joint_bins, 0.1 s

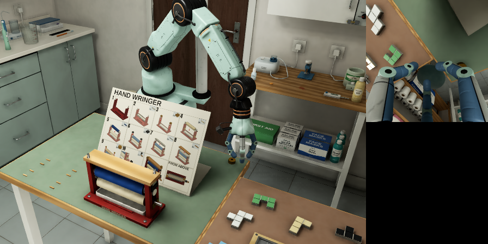R joints -66 38 94 -18 35 -123, 248 537 96, 16 16 -97, -91 -36 -21, 41, tips 0 -29 147, 25 14 146, -25 15 146. Torso joints 301. Base. Camera 1246 833 816, -76 -41 -50, -48 88 1

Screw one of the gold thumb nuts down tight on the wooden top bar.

126 129 133 134 130 137 75 128 128 128 128 128 128 128 128 128 128 128 128 128
